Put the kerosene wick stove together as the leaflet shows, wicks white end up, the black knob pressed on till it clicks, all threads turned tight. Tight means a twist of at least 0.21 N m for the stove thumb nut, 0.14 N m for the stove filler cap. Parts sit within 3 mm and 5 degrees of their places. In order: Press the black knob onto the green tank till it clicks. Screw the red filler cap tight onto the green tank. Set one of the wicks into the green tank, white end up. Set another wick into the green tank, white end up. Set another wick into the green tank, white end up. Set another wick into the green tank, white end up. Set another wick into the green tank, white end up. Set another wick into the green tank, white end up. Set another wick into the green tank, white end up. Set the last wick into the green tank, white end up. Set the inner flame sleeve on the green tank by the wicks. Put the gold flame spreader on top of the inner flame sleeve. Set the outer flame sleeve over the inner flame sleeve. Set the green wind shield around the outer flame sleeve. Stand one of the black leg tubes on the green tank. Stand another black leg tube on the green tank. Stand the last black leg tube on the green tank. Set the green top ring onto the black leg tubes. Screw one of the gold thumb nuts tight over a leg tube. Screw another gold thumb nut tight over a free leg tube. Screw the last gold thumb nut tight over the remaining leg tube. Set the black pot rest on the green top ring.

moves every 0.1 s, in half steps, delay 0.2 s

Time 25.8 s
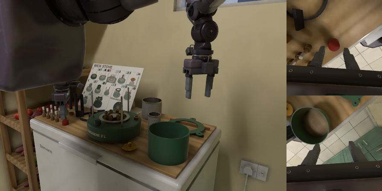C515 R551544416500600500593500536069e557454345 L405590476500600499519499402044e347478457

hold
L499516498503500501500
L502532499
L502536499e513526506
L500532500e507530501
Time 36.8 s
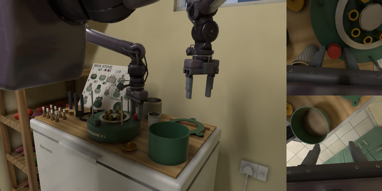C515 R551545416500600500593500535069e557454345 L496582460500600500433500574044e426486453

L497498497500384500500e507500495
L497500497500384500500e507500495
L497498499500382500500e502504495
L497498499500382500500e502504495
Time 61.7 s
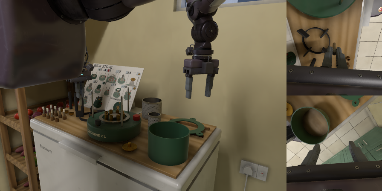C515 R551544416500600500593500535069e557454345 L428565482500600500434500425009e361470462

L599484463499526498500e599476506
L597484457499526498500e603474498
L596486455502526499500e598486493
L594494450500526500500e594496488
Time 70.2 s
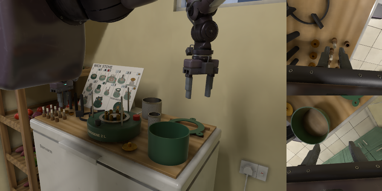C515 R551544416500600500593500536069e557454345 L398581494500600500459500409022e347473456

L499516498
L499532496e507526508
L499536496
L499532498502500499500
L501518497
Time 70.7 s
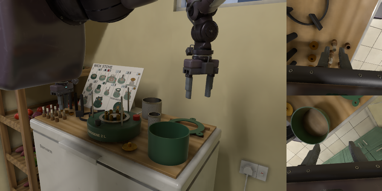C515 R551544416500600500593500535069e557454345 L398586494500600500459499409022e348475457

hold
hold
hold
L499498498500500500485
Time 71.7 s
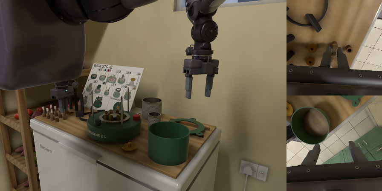C515 R551544416500600500593500535069e557454345 L398589494500600500459500409009e348478457

hold
L497496499
L499492498
L499474498
L501458497
L509454494500502500500
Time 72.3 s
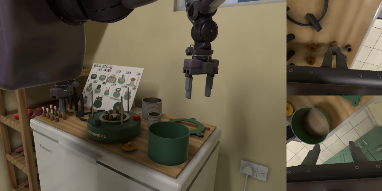C515 R551544416500600500593500536069e557454345 L398588494500600500459500409009e348477457

L518456491500506500500
L545458484500514500500
L571458474500522500500
L587460470500528500500e553480526
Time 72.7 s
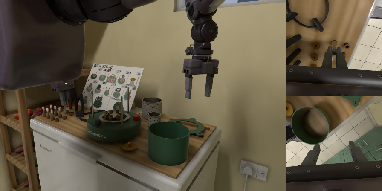C515 R551544416500600500593500535069e557454345 L401578493500600500456500410009e346474456

L591464468500528500500e565476528
L592468466501528502500e571484528
L592470466500530500500e574488524
L592474466498530501500e577486521
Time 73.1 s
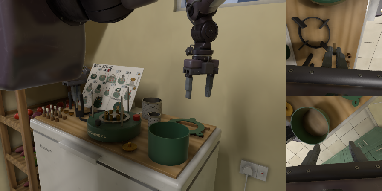C515 R551544416500600500593500536069e557454345 L421570487500600501439500421009e356470461

L593474467500530500500
L594476467499530498500
L594478467499528498500
L592480466500528500500
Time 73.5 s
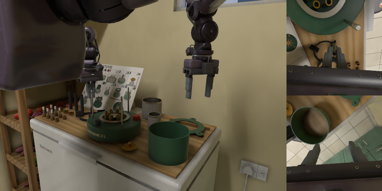C515 R551545416500600500593500535069e557454344 L442564480500600500422500438009e373467465

L593482467500530500500
L594488467499530498500e599492489
L591492468500528500500
L573500473502524499500
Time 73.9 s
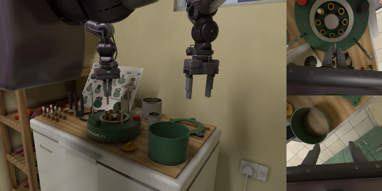C515 R551544416500600500593500535069e557454344 L463560473500600500410500457009e391466466

L554512479501518497500
L526522490499510498500
L503526497
L496516500
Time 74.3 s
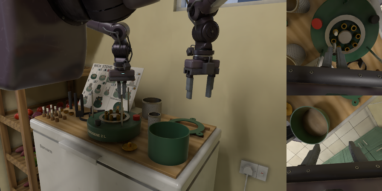C515 R552545416500600500594500535069e557454344 L479562467500600500404500472009e408466462

hold
hold
hold
hold
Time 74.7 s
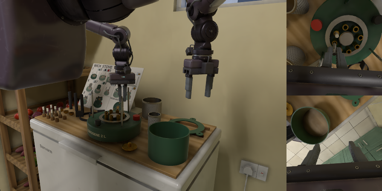C515 R551544416500600500593500536069e557454345 L479565468500600500404500472009e410468462

L496500500
L494500500
hold
hold
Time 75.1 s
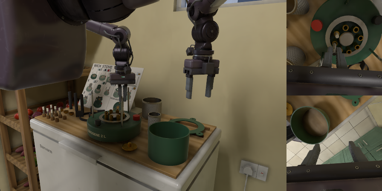C515 R551545416500600500593500535069e557454344 L479565467500600500404500472009e410468462

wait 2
L497500497
L495502498502500499500
L496504500
L496504500
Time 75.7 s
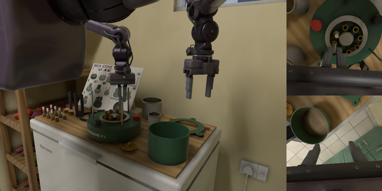C515 R551545416500600500593500536069e557454344 L479565467500600500404500472009e409468462

L496506500
L497508497
L497510499
L497510499
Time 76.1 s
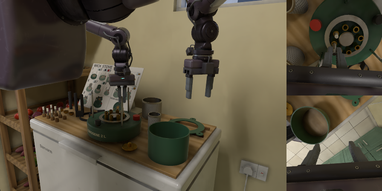C515 R551544416500600500593500535069e557454344 L478566467500600500404500472009e409468462

L497510499
L496510500
L496510500
L497510499
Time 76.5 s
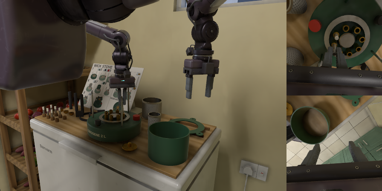C515 R551545416500600500593500535069e557454344 L478569467500600500404500472009e410470462

L497510499
L497508499
L497508499
L497510497
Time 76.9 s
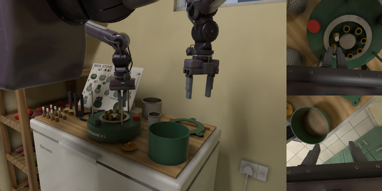C515 R551545416500600500593500536069e557454344 L478572468500600500404500472009e410471462

L497510497
hold
L496500500
hold
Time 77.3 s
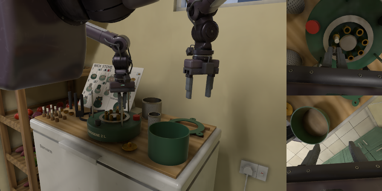C515 R551545416500600500593500536069e557454344 L478574467500600500404500472009e411473462

hold
L497500499500502500513
hold
hold
hold
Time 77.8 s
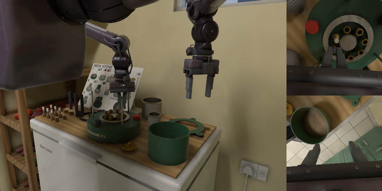C515 R551544416500600500593500535069e557454344 L478574467500600500404500473009e411473462

hold
hold
L497496499
L497490499
L496472500
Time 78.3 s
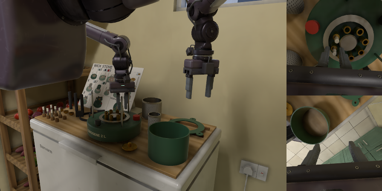C515 R551545416500600500593500536069e557454345 L478574467500600500404500473022e411473462

L493458499500498500500
L483456500500496500500
L467466504500492500500e476476505
L437474514500484500500
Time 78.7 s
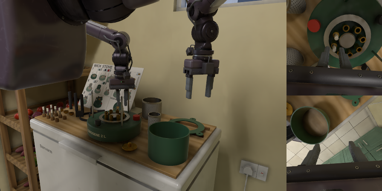C515 R551545416500600500593500536069e557454344 L478570468500600500404500473022e409470462

L407482522500476500500
L391490524500472500500
L389496525500472500500
L389498525500472500500
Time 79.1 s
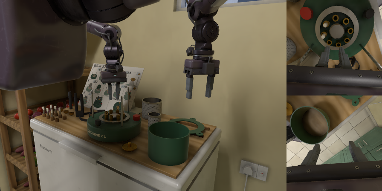C515 R552545416499600500593500535069e557454345 L466563471500600501408500462022e396466465

L391502524500472500500e406500492
L391504524500472500500e412500485
L391506524498472501500
L391510524498472501500
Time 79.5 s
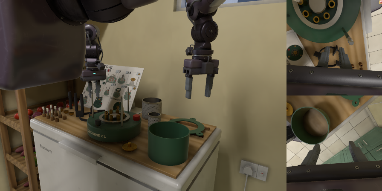C515 R551544416500600500593500536069e557454344 L441563476500600501418501442022e373466465

L392512526500472500500
L392514526501472502500
L393518523501472502500
L395522522500472500500e440512462
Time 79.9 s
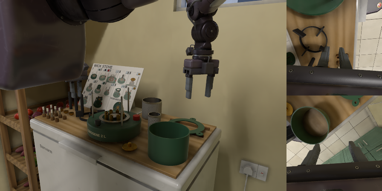C515 R551544416500600500593500535069e557454344 L418565482500600500433501426022e353468459

L397526524500474500500e449508464
L407534522500476500500
L422544516500480500500
L452546510500488500500
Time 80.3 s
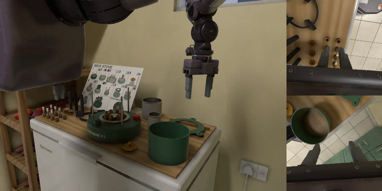C515 R551544416500600500593500536069e557454344 L394570488500600500450500413022e338471450

L482538503e504518505
L497522499501498502500e506514509
hold
hold
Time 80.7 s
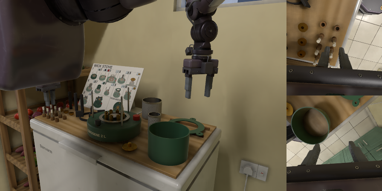C515 R551544416500600500593500535069e557454345 L383580491500600500459500409022e334475447

hold
hold
hold
L501498497
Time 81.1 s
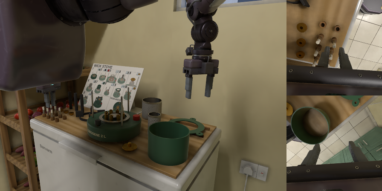C515 R551544416500600500593500536069e557454345 L383581491500600500459500409022e334476447

L504498499
hold
hold
hold
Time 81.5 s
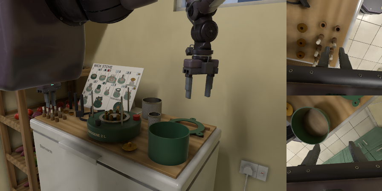C515 R551544416500600500593500535069e557454345 L383581491500600500459500409022e335476447

L500516496
L501532493
L500538496
L501532497
L499518498
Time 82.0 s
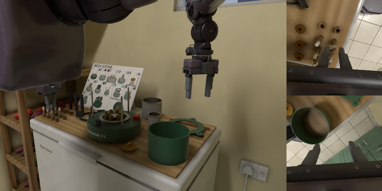C515 R551544416500600500593500536069e557454345 L384584490500600500459500409022e336477448

hold
hold
hold
L501498497502502499486
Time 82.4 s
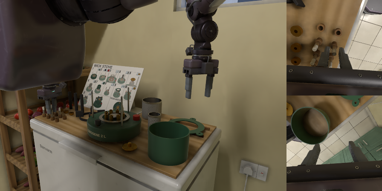C515 R551544416500600500593500536069e557454345 L384589490500600500459500409022e337478449

hold
L499498498
hold
hold
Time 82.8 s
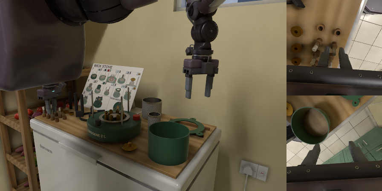C515 R551544416500600500593500535069e557454345 L384589490500600501459500409022e337478449

hold
hold
hold
L499498498500500500497
L499492498
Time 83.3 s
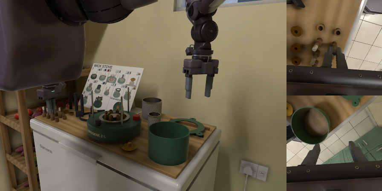C515 R551544416500600500593500536069e557454345 L384589490500600501458501409009e337478449

L499472498
L501454497
L511444496500502500500
L527442493500504500500
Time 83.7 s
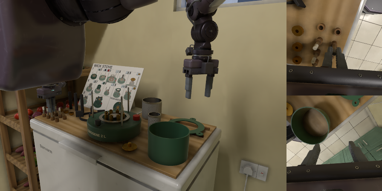C515 R551544416500600500593500536069e557454345 L384588490500600500458500409008e336478448

L556442490500510500500
L581444487500516500500
L592448483500518500500e550476538
L595454479498520501500e562474542
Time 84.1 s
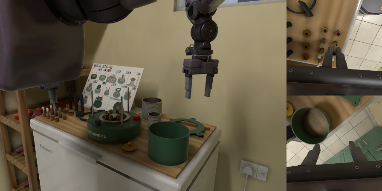C515 R551544416500600500593500535069e557454345 L388576490500600501456501410008e336475448

L595460475500520500500e568476540
L596464470500520500500e571480537
L597466468500520500500e581470535
L596470464500520500500e583466529
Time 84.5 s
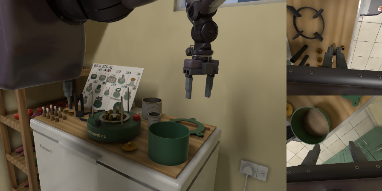C515 R551545416500600500593500535069e557454345 L409565486500600500444500417008e348470456

L594472460500520500500e585474524
L593474459499522498500e587468517
L593478457499522498500e589470512
L591482453500520500500e589480508
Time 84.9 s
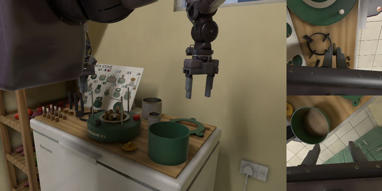C515 R551544416500600500593500536069e557454345 L430558479500600501431500427008e365463463

L591486447500520500500
L587492444500522500500
L587500442499522498500
L582510441499520498500
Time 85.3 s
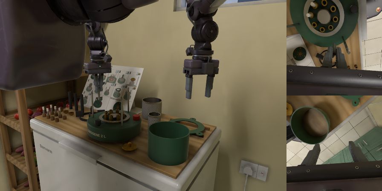C515 R551545416500600500593500535069e557454344 L454553468500600501419500441008e385458464

L566526450500516500500
L546540460502512499500e562518488
L523544478501508497500
L505540491
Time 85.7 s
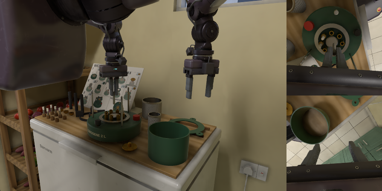C515 R551545416500600500593500535069e557454345 L472556456499600500411500454008e403461463

L497524499
hold
hold
hold
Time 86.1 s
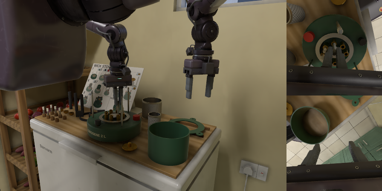C515 R551544416500600500593500535069e557454345 L476565453500600501410501457008e408465462

hold
hold
L494500500
hold
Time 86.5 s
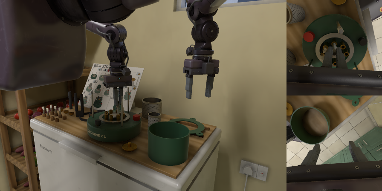C515 R551545416500600500593500536069e557454344 L476565453500600501410501457008e408465462

L494498500
hold
L497498499
hold
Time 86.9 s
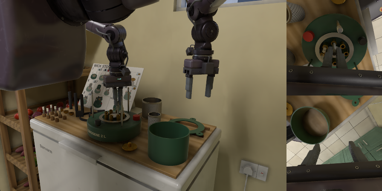C515 R551544416500600500593500535069e557454345 L475565453501600501410501457008e408465462

L497500499
L497502499501500502500
L498504501
L500504500
L499504498500498500500
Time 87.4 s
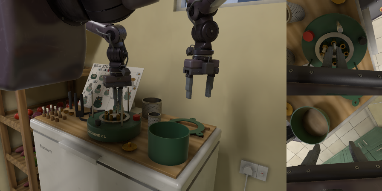C515 R551545416500600500593500535069e557454345 L475565453500600501410500457008e408465462

L497506499
L497510499
L497510499
L497510499
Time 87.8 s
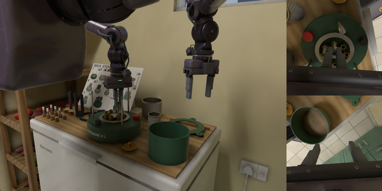C515 R551545416500600500593500535069e557454345 L476566453499600501410500456008e409466462

L497510499
L497510497
L495510498
L496510500
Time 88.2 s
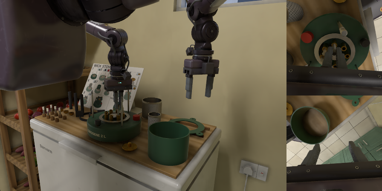C515 R551545416500600500593500536069e557454345 L476569453499600501410500456008e410467462

L497510499
L497510499
L497510499
L497508499
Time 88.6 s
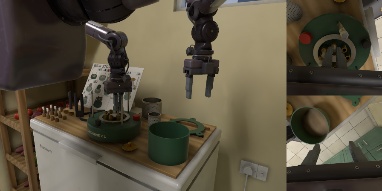C515 R551544416500600500593500536069e557454345 L476571453499600501410500456008e410469462

L497508499
L496506500
hold
hold
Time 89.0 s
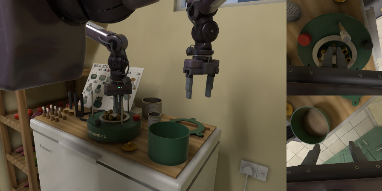C515 R551545416500600500593500536069e557454344 L476573453499600501410500456008e411470462

L497500499501502502514
hold
L496500500500500500500
hold
